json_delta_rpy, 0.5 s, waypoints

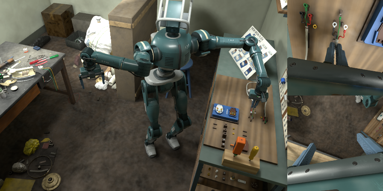R 164 -571 345, 0 0 -100, 0 100 0, 110. L 476 430 90, 1 0 -100, -64 -77 -1, 7. Base. Camera 1252 -659 1253, -68 25 -69, 35 94 0

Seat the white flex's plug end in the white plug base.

{"right": {"position": {"x": -0.1, "y": 0.0, "z": 0.0}}, "left": {"position": {"x": -49.2, "y": -78.2, "z": 33.6}, "rotation": {"roll": 0.1, "pitch": 0.2, "yaw": 0.0}, "grip": 0.00}, "base": {"forward": -0.1, "left": 0.0, "turn_left": 0.0}}
